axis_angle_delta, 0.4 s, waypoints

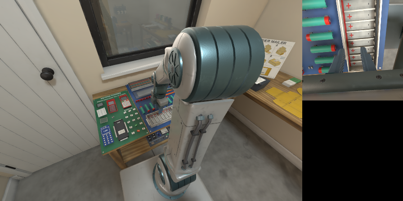R 376 -77 64, 0 -1 -100, -100 -7 0, 32. Base. Camera -2 121 586, 64 -25 -72, -37 -93 0

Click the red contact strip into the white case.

position: 15.9 4.3 -0.5; rotation: 0.45 -0.41 0.79 0.6
base: 0.0 0.0 0.0
